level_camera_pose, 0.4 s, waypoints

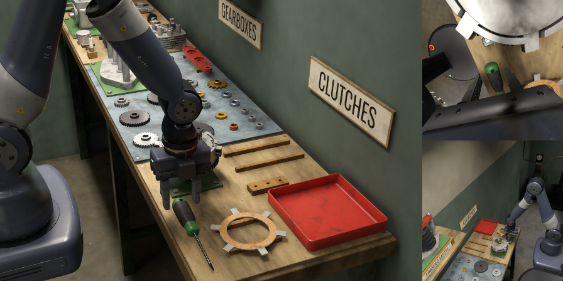R -60 674 907, -1 100 0, 93 1 36, 52. Base. Camera 715, 0 51 86, 100 0 0
R485669477499600500593501536052 B500500500

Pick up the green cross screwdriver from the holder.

R485675477499600500593501536052
